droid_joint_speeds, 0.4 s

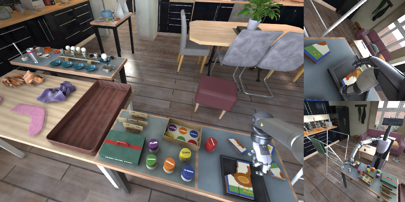R joints 100 23 30 53 129 92 -13, 506 -285 907, 0 0 -100, -91 -42 0, 64, tips 13 1 105, 20 77 106, 6 78 105, -8 34 55. Torso joints 836. Base. Camera 125 32 1511, 64 29 -71, 41 -91 0

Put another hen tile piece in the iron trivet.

[0.25, 0.15, -0.17, 0.52, -0.70, -0.51, -0.78, 0.21, 0.000, 0.000, 0.000, 0.000, 0.000, 0.000, 0.000, 0.000, 0.000, 0.000, 0.000, 0.000, 0.000, 0.000, 0.000, 0.000]
